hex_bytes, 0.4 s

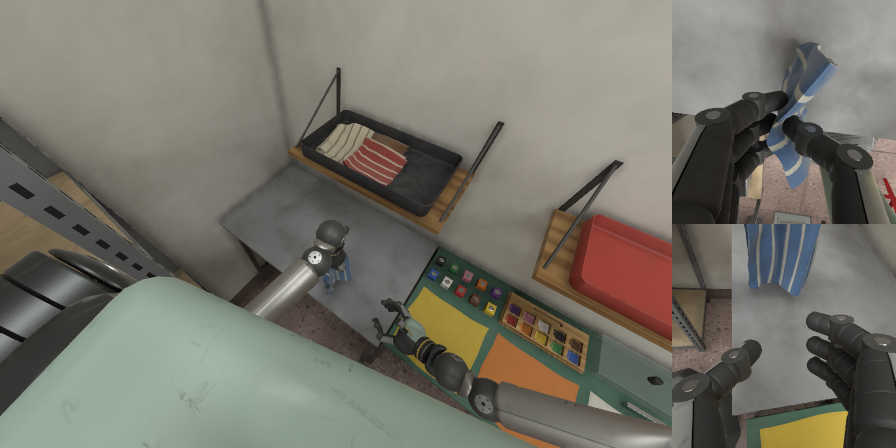R 144 772 207, -50 53 68, 67 -26 70, 39, tips 0 -29 145, 23 28 147, 0 28 147, -23 28 146. L -16 752 368, -1 99 13, 80 9 -59, 1, tips 0 7 143, 23 -6 145, 0 -12 147, -23 -6 145. Base. Head 23 54. Camera 912, 0 81 58, 100 0 0

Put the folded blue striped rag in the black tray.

800800800800800800AF78008008008008008008008008008008008008427E16BB7FA851779FF0800800800800800800800800800800800800800800800800800
